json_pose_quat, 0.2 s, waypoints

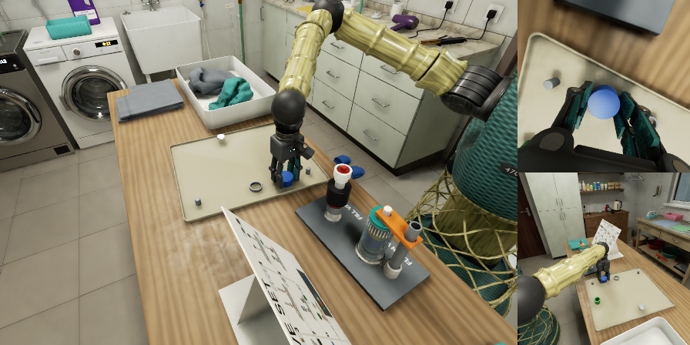R 674 -417 31, 0 0 -100, 99 -13 1, 46. Camera 1102 39 612, -43 -60 -67, -79 61 -3
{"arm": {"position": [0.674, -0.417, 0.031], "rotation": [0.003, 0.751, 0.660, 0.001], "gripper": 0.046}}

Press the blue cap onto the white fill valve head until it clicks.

{"arm": {"position": [0.674, -0.416, 0.030], "gripper": 0.037}}
